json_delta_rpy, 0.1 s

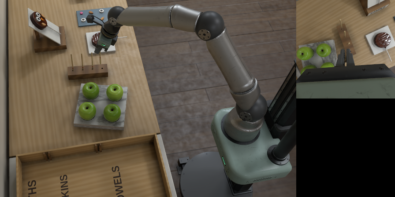R 577 -397 187, 37 -13 -92, -34 -94 0, 5. Camera 653 666 1389, -16 -54 -83, -98 21 6

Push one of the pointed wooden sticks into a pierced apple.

{"arm": {"position": {"x": 8.1, "y": 19.8, "z": 2.2}, "grip": 0.00}}
